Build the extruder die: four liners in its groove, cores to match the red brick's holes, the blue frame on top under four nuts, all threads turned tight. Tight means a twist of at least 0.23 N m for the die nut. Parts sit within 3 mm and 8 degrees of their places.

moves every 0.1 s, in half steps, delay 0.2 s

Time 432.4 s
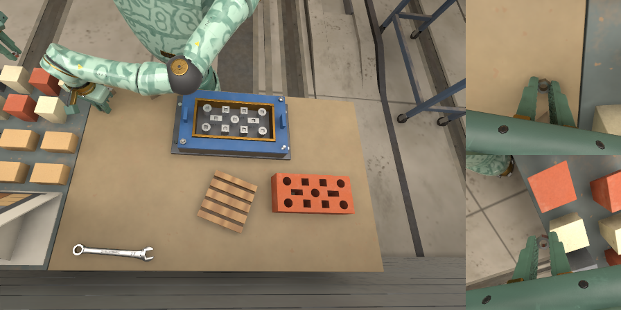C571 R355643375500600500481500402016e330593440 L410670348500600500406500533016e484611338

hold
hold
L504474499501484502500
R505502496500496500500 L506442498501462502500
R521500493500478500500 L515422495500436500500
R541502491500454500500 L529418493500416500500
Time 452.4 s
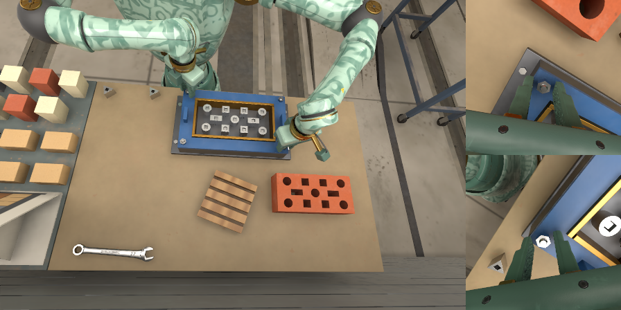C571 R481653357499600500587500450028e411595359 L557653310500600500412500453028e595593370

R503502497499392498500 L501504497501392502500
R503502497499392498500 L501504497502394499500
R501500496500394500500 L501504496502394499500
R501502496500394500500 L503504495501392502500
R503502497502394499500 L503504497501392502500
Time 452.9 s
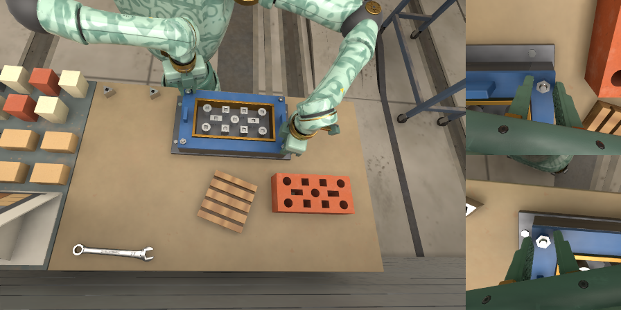C571 R480653357500600500589500546028e411588359 L557653310500600500493500400028e595594370

R503502497502394499500 L501504497503394501500
R503502495500392500500 L501504497502394499500
R501502497500392500500 L501504497500394500500
R503502497500394500500e488484502 L501504497501394502500
R503502497500394500500 L503504497501392502500
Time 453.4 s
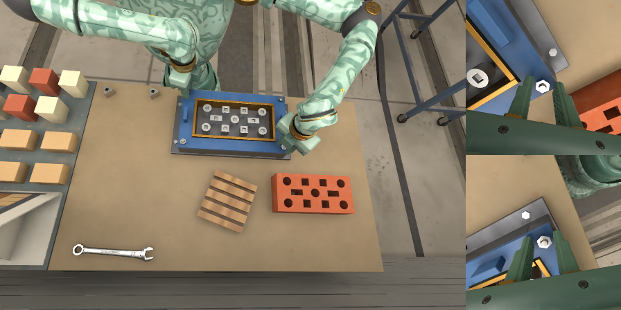C571 R481653357500600500508500600028e412582359 L557653310500600500581500441028e595594370

R503502495500394500500 L503504495503392501500
R503502497502392499500 L501504497503394501500
R503502497502392499500 L501504497500394500500
R501502496500394500500 L501504497500394500500
R501502497500394500500 L501504497501392502500
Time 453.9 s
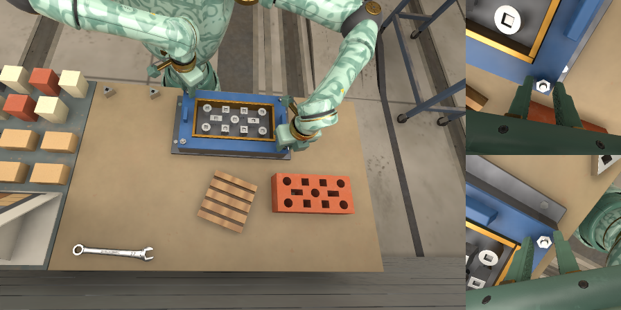C571 R481653357500600500420500560028e413578360 L557653310500600500593500537028e595594370

R503502497500394500500 L501504496501392502500
R503502497501392502500 L503504497503394501500
R503502495501410502500 L503504497503410501500
R503502495500452500500 L501504497500450500500
hold
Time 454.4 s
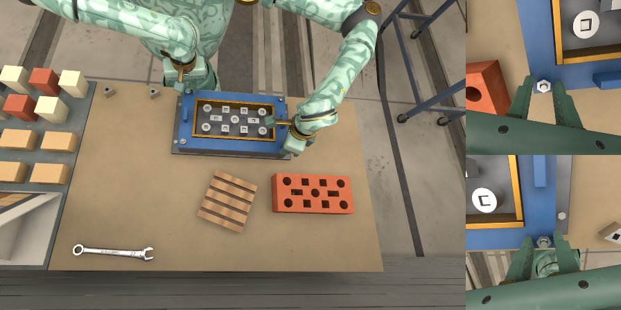C571 R481653357500600500405500469028e415574361 L557653310499600501523500597028e595594370

R501502497500498500500
R501502497500500500484 L503504495500502500484
hold
L501504497
R503504495502500499494
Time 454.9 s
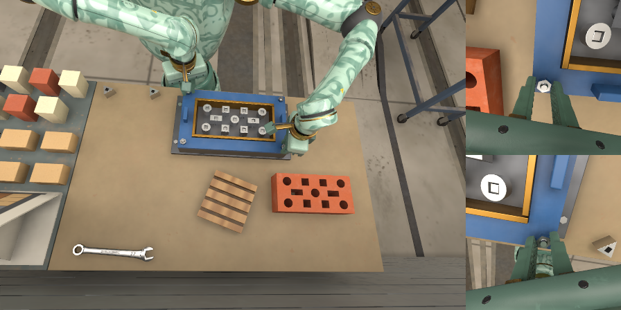C571 R481653357500600500407500463017e415574361 L557653310500600500517500599016e595594370

R503504495502516499500 L501504496500516500500
R503504495500558500494e482506497 L501504496500558500494
R503504495500594500500 L501504496500592500500
R503504495500606500500 L501504496500604500500
R503504495500608500500 L501504496500608500500
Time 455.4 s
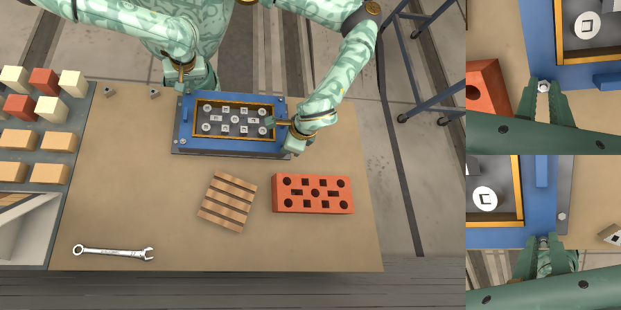C571 R480653357500600500400500501016e414576360 L557653310500600500553500585016e595594370

R503504495500608500500 L501504497500608500500
R503504495500606500500e482518495 L501504497500606500500
R503504495500606500500 L501504497500606500500
R503504495500608500500 L503504497498608501500
R503504495500608500500 L503504497498608501500
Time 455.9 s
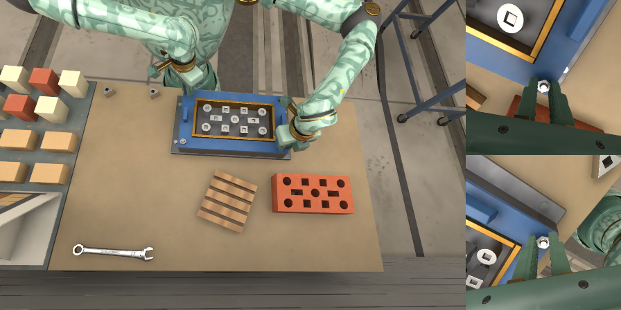C571 R480653357500600500447500585016e413580360 L557653310500600500600500501016e595594370

R503504495500608500500 L503504497499606498500
R503504495500606500500 L503504497499606498500e503494501
R503504495500606500500 L503504497499606498500
R503504495500608500500 L505504496499606498500
R502504493500608500500e480528496 L505504496499608498500
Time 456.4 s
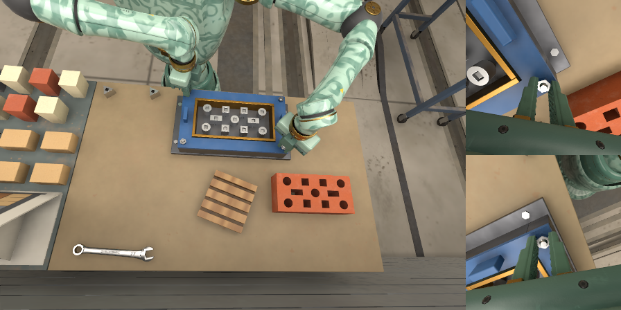C571 R480653358500600500543500590016e412584359 L557653310499600500554501416016e595594370

R502504493500606500500 L505504496499608498500
R502504493501606502500 L505504496497606499500
R502504493501608502500 L505504496497606499500
R502504493500608500500 L504504494499608498500e503492501
R502504493500608500500 L504504494499608498500
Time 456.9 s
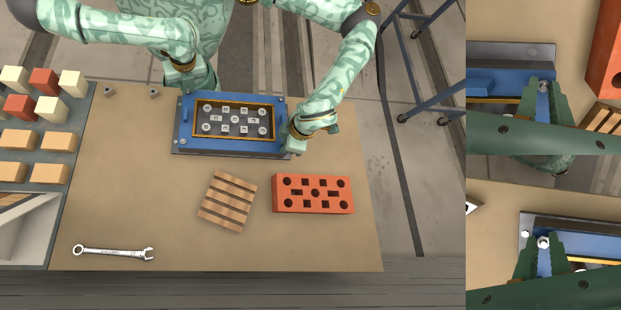C571 R481653358500600501599500511016e411591358 L557653310499600500458500409016e595594370

R502504493499606503500 L504504494497606499500
R500504494501606502500e485534499 L504504494497606499500
R500506494501608502500 L504504494497606499500
R500506494501608502500 L504504494499606498500
R500506494501606502500 L504504492497608499500
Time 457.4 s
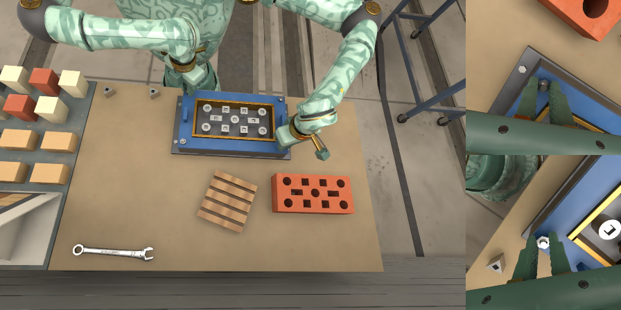C571 R481653358500600500563500422016e410599359 L557653310499600500401499487016e595594370

R498506494501606502500 L504504492497608499500e503492501
R498506494501590502500 L502504493497590499500
R499506496501550502500 L502504493499548498500
L502504493500514500500
hold
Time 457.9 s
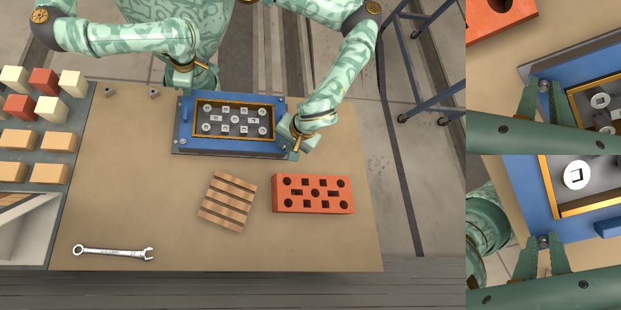C571 R481653357501600500486500401016e410605360 L557653310500600500423499564016e595594370

hold
R501502496500500500500 L501504496500500500500
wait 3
R501502496500500500500 L501504497500500500500
hold
hold
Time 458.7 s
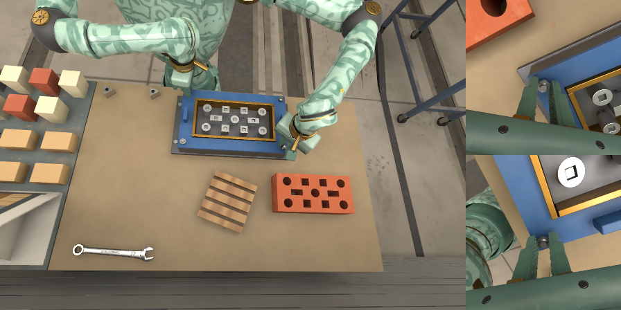C571 R481653357501600500485500401016e410605360 L557653310500600501424499565016e595594370

hold
R501502496500498500512 L501504497500500500512
hold
hold
hold
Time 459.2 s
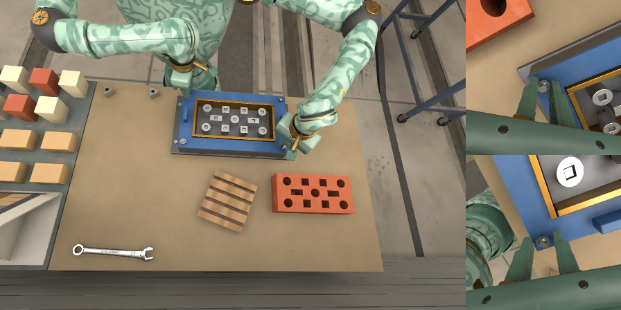C571 R481653357501600500484500401028e410605360 L557653310500600501424499565028e595594371

R504504499501494502500 L503504495500494500500
R501504497501460502500 L502504493500460500500
R501504496501422502500 L502504493500422500500
R501504496500402500500 L501504496500402500500
R503502497502398499500 L501504497501400502500
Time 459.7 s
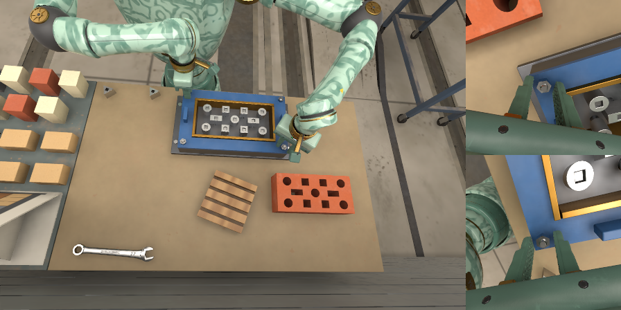C571 R481653357500600500514500401028e410602359 L557653310500600500408500540028e595594370

R503502497502400499500 L501504497501400502500
R503502497500400500500 L503504497502398499500
R501502497499398498500 L503504497502398499500
R501502497502398499500 L501504496501400502500
R501502496500400500500 L501504497501400502500
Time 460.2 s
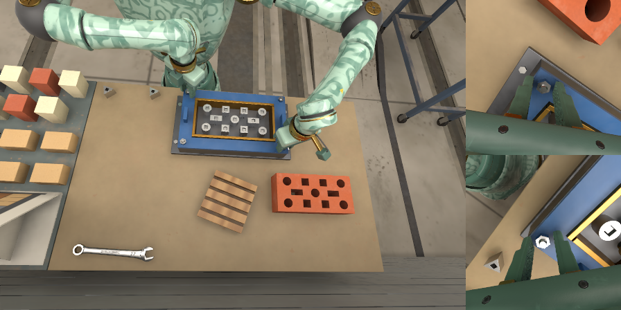C571 R481653357500600500589500455028e410594359 L557653310500600500415500448028e595594370

R503502495500400500500e487480500 L503504497500398500500
R503502497502400499500 L501504497502398499500
R503502497502400499500 L501504496503400501500
R503502495500398500500 L501504497501400502500
R503502497500398500500 L501504497500398500500
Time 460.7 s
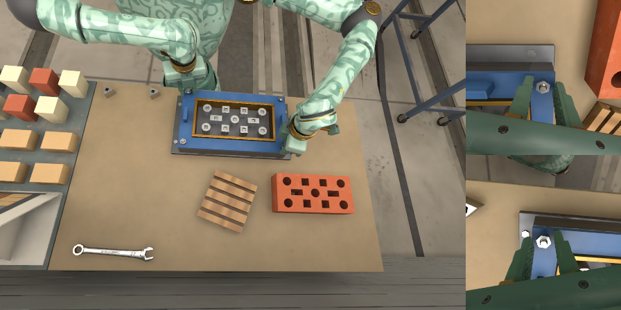C571 R481653357500600500589500546028e411588359 L557653310500600500493500400028e595594370

R503500497502400499500 L503502497502398499500
R501502497502400499500 L503504495503400501500
R501502496499398498500 L501504497501400502500
R503502497500398500500 L501504497501400502500
R503502497500400500500 L501504497500398500500
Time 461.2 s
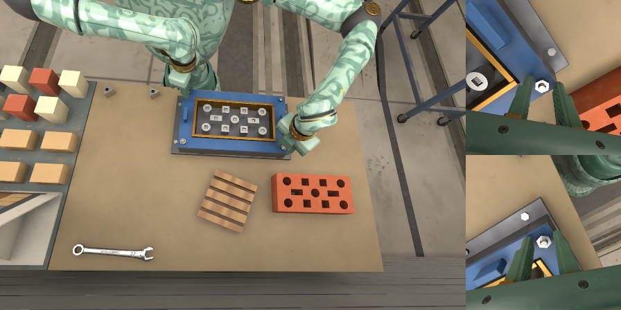C571 R480653357500600500514500599028e412581359 L557653310500600500577500436028e595594370

R503502497502400499500e490488501 L501504497502398499500
R501502496502400499500 L501504497503400501500
R501502496500404500500 L501504496501404502500
R503502497500436500500 L503504497500438500500
L503504497500476500500
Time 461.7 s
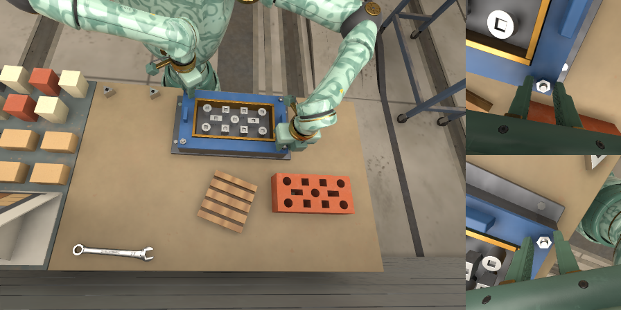C571 R480653357500600500429500570028e413578360 L557653310500600500597500525028e595594370

hold
R501504496500500500472 L501504497500500500472
hold
hold
hold
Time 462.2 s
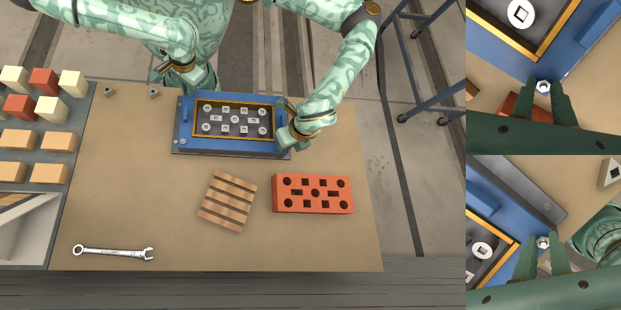C571 R480653357500600500421500562016e413577360 L557653310500600500594500535016e595594370

R503502495500506500500 L503504497501506502500
R503502495500538500500 L503504497501540502500
R503502495500578500500 L503504497500578500500
R503502495500598500500 L503504497500598500500
R503502495500602500500 L503504497500602500500
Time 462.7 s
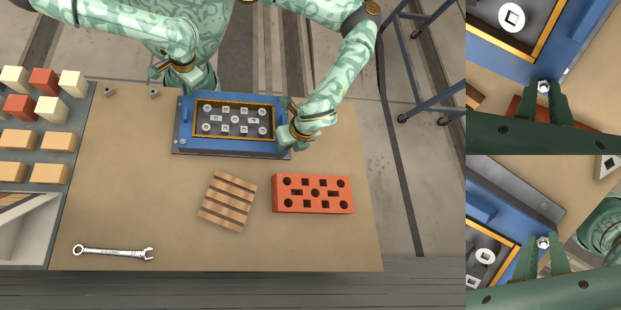C571 R480653357500600500443500582016e413578360 L557653310499600500600501506016e595594370

R503502495500602500500 L503504497499602498500
R504504494501602502500e480522496 L503504497497602499500
R504504494501604502500 L503504497497602499500
R504504494500604500500 L503504497499602498500
R503504495500602500500 L505504496499602498500
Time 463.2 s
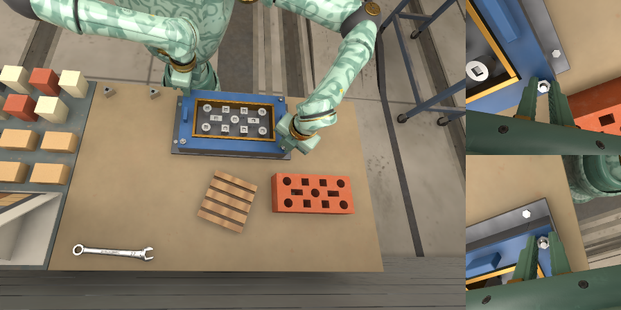C571 R480653358500600500534500594016e412583359 L557653310499600500562500422016e595594371

R502504493500602500500 L505504496499602498500
R502504493500602500500 L505504496499602498500
R502504493498602501500 L505504496497602499500
R502504493498602501500 L504504494497602499500
R502504493501604502500 L504504494497602499500
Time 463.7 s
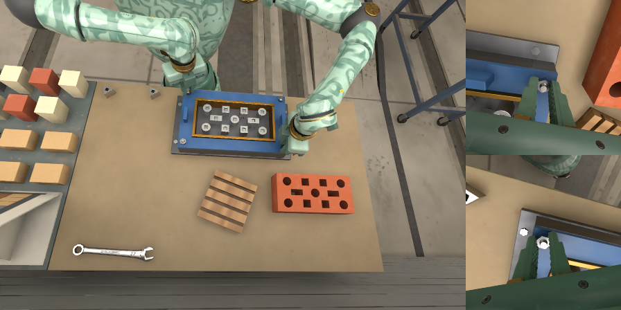C571 R481653358500600500597500526016e411589359 L557653310499600501471500404016e595595370

R502504493501604502500e483530499 L504504494497602499500
R500504494501600502500 L504504494497600499500
R500504494501590502500 L504504494497590499500e503490503
R500504494501578502500 L504504494497576499500
R500504494501560502500 L504504494498558501500
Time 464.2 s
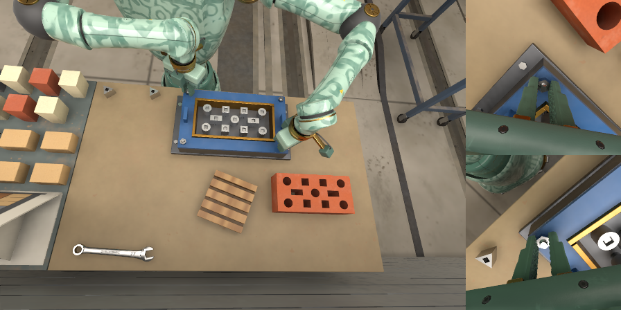C571 R481653358501600500579500438016e410596359 L557654310499600501406500466016e595594370

R500504494501544502500 L504504494498544501500
R500504494501530502500 L504504494498530501500
R500504494501520502500 L504504494499518498500
R500504494501512502500 L504504492499510498500
hold
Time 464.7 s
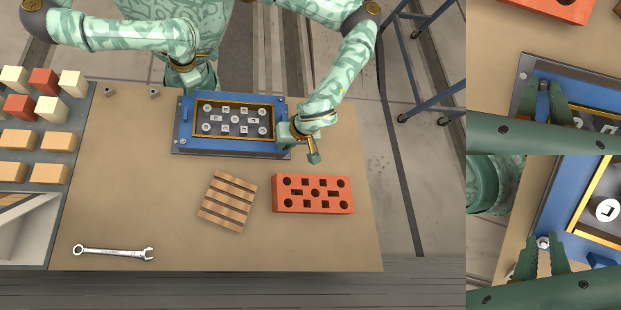C571 R481653358501600500552500414016e410598359 L557654310499600500400499501016e595594371

hold
R503502495500500500500 L503504495500500500500
hold
hold
hold
L503504497
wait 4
R503502495500500500512 L503504497500500500512
hold
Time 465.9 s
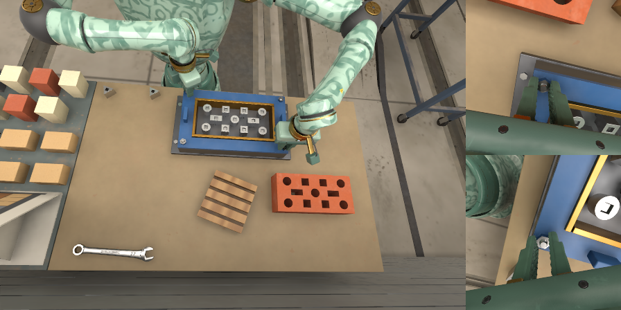C571 R481653358501600500551500414016e410598359 L557654310499600500400499502016e595594371

hold
hold
R501492497501502502500 L501492496500502500500
R499474498 L501472496500504500500
R501452496500502500514 L503452495500502500514
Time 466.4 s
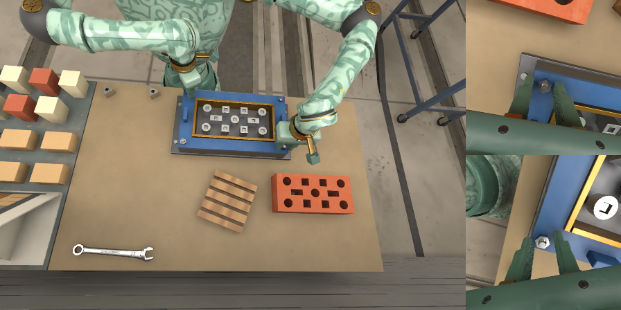C571 R481653357501600500550500414028e410598359 L557653310499600500400499502028e595594371

R501432496 L503434495
R503422497500500500512 L503426497500500500516
R503422497 L503426497
R503432497501500502506 L503434497502500499507
R503448497 L501450497
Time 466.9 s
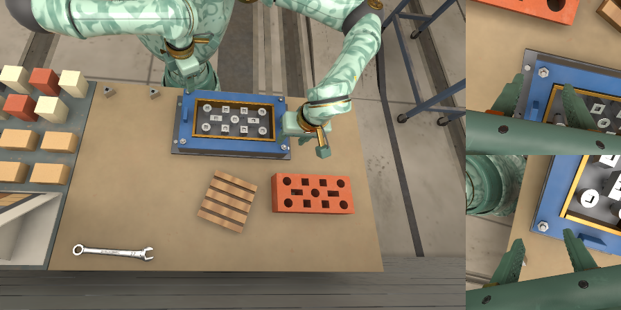C571 R481636357500600500549500413054e410586359 L557636310499600499400500503053e595592370

R503468497 L503470497
R501488497
L501502496
hold
hold
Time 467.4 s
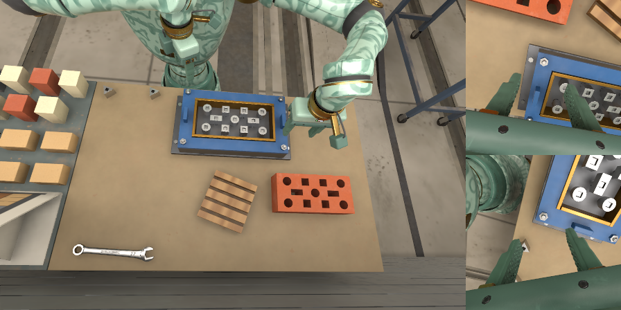C571 R481626357500600500549500413060e411580360 L557626310500600500400500503060e594591368

R503502497
hold
hold
hold
hold
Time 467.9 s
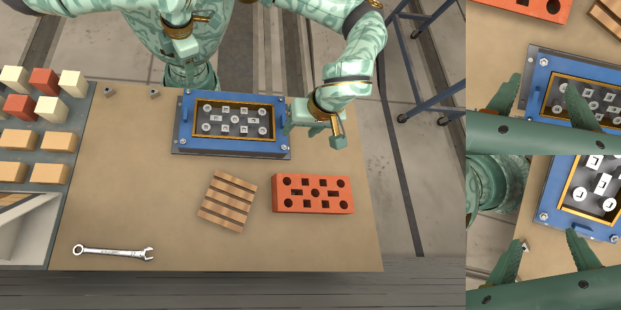C571 R481626357500600500549500413060e411580360 L557626310500600500400500503060e594592368

hold
hold
hold
hold
hold
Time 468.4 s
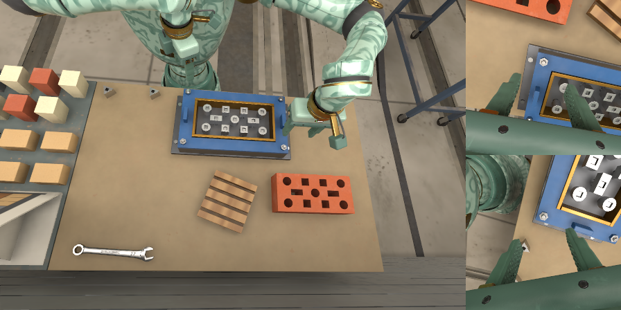C571 R481626357500600500549500413060e411580360 L557626310500600500400500503060e594592368

done
